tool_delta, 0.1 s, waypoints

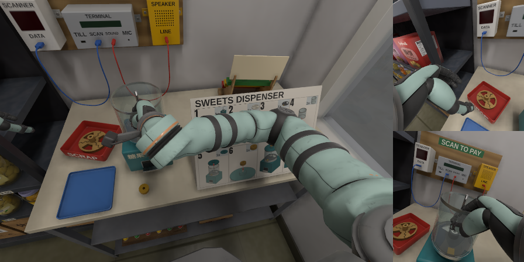R -148 333 319, -55 79 29, 1 -33 94, 0, tips 12 34 103, 18 44 105, 4 43 103. L -369 289 258, 26 82 51, 90 -1 -44, 46, tips 13 -10 105, 18 -68 105, 3 -69 105. Base. Head -19 42. Camera 568, 3 75 66, 100 -4 0

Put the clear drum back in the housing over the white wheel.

R498499502500499500500t501529483i497477486m501489493 L500500500500500500501t500500500i500500500m500500500 B500500500 E501500
